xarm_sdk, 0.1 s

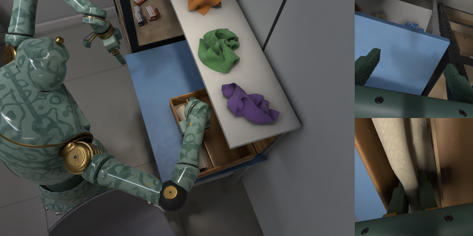R 521 -335 43, -6 2 -100, 96 -29 -6, 15. L 480 109 136, 19 -17 -97, 31 94 -10, 100. Base. Camera 237 -623 1144, 23 32 -92, 80 -59 0
right.set_servo_cartesian([521.4, -335.3, 42.8, -176.7, 0.1, 73.2])
right.set_gripper_position(119)
left.set_servo_cartesian([480.0, 108.8, 135.9, -173.9, 13.6, 163.0])
left.set_gripper_position(774)
base.move(0.0, 0.0, 0.0)

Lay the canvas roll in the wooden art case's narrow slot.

right.set_servo_cartesian([523.2, -335.9, 36.8, -172.7, -0.1, 73.1])
right.set_gripper_position(60)
left.set_servo_cartesian([479.8, 109.0, 136.0, -173.9, 13.6, 163.0])
